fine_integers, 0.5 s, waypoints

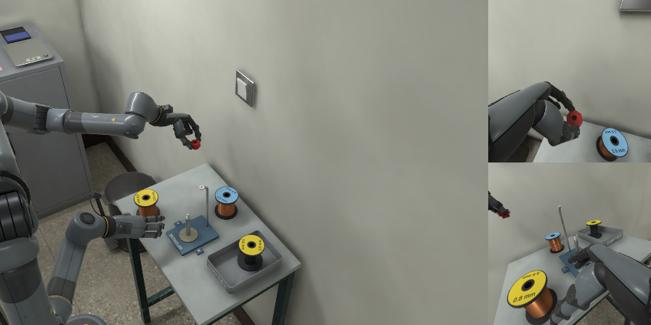R 413 11 74, 53 54 -65, 72 -69 2, 95, tips 17 -9 123, 29 103 125, 6 102 125, -18 103 121. L 638 108 231, 27 -52 -81, -81 -58 10, 14, tips 17 -26 123, 25 -68 125, 6 -45 63, -14 -43 56. Camera 130 -935 1184, 42 61 -67, 85 -53 5
41327,1066,7433,-23864,-10319,-11040,9484,1693,-885,12317,2871,10259,12450,560,10239,12456,-1758,10257,12136,63786,10834,23091,24135,-11864,7023,1383,1668,-2628,12340,2546,-6839,12472,560,-4482,6329,-1355,-4263,5604

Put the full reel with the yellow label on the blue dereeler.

40274,3125,7107,-23349,-10981,-10809,9475,1703,-903,12341,2861,10252,12454,560,10233,12452,-1738,10236,12129,63791,10801,23113,24155,-11851,7045,0,1870,-3535,12141,2438,-5835,12236,560,-4491,6331,-1341,-4240,5629
